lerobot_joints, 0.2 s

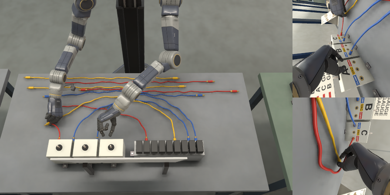R joints 67 22 -57 87 15 -40 -55, 576 -407 17, 42 -62 -67, 85 53 4, 0, tips 14 37 125, 16 60 126, 7 44 66, -10 41 58, -21 41 52. L joints -3 53 -41 58 44 -44 -72, 679 -95 114, 73 -3 -68, 0 100 -4, 7, tips 15 -31 124, 15 -63 126, 6 -44 74, -9 -40 66, -21 -39 59. Torso joints 607. Base. Camera 1076 81 1202, -47 1 -88, 1 100 0
{"right_j1.pos": 66.6, "right_j2.pos": 21.9, "right_j3.pos": -56.8, "right_j4.pos": 87.4, "right_j5.pos": 14.7, "right_j6.pos": -39.8, "right_j7.pos": -55.5, "right_grip.pos": 0, "right_thumb_x.pos": 14.2, "right_thumb_y.pos": 37.1, "right_thumb_z.pos": 124.8, "right_index_x.pos": 16.0, "right_index_y.pos": 59.8, "right_index_z.pos": 126.3, "right_middle_x.pos": 6.6, "right_middle_y.pos": 44.4, "right_middle_z.pos": 65.8, "right_ring_x.pos": -9.9, "right_ring_y.pos": 40.9, "right_ring_z.pos": 57.8, "right_little_x.pos": -21.3, "right_little_y.pos": 40.6, "right_little_z.pos": 52.5, "left_j1.pos": -2.8, "left_j2.pos": 53.2, "left_j3.pos": -41.0, "left_j4.pos": 58.4, "left_j5.pos": 44.0, "left_j6.pos": -43.6, "left_j7.pos": -72.4, "left_grip.pos": 7, "left_thumb_x.pos": 14.6, "left_thumb_y.pos": -31.2, "left_thumb_z.pos": 124.5, "left_index_x.pos": 15.4, "left_index_y.pos": -62.7, "left_index_z.pos": 125.8, "left_middle_x.pos": 6.2, "left_middle_y.pos": -43.6, "left_middle_z.pos": 73.9, "left_ring_x.pos": -9.5, "left_ring_y.pos": -40.5, "left_ring_z.pos": 65.7, "left_little_x.pos": -21.5, "left_little_y.pos": -38.7, "left_little_z.pos": 59.2, "t1.pos": 607.2, "forward.pos": 0.0, "left.pos": 0.0, "turn_left.pos": 0.0}

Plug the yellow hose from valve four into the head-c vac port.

{"right_j1.pos": 75.5, "right_j2.pos": 21.4, "right_j3.pos": -64.6, "right_j4.pos": 90.4, "right_j5.pos": 28.5, "right_j6.pos": -40.3, "right_j7.pos": -70.0, "right_grip.pos": 0, "right_thumb_x.pos": 15.6, "right_thumb_y.pos": 47.1, "right_thumb_z.pos": 121.8, "right_index_x.pos": 17.3, "right_index_y.pos": 49.2, "right_index_z.pos": 123.2, "right_middle_x.pos": 6.5, "right_middle_y.pos": 44.4, "right_middle_z.pos": 64.6, "right_ring_x.pos": -10.6, "right_ring_y.pos": 42.6, "right_ring_z.pos": 57.1, "right_little_x.pos": -20.9, "right_little_y.pos": 40.6, "right_little_z.pos": 52.4, "left_j1.pos": -2.9, "left_j2.pos": 53.2, "left_j3.pos": -41.0, "left_j4.pos": 58.3, "left_j5.pos": 44.0, "left_j6.pos": -43.5, "left_j7.pos": -72.5, "left_grip.pos": 7, "left_thumb_x.pos": 14.9, "left_thumb_y.pos": -30.5, "left_thumb_z.pos": 124.4, "left_index_x.pos": 14.7, "left_index_y.pos": -63.4, "left_index_z.pos": 125.9, "left_middle_x.pos": 5.8, "left_middle_y.pos": -43.1, "left_middle_z.pos": 73.3, "left_ring_x.pos": -9.5, "left_ring_y.pos": -40.5, "left_ring_z.pos": 65.6, "left_little_x.pos": -21.1, "left_little_y.pos": -38.8, "left_little_z.pos": 58.7, "t1.pos": 607.6, "forward.pos": 0.0, "left.pos": 0.0, "turn_left.pos": 0.0}
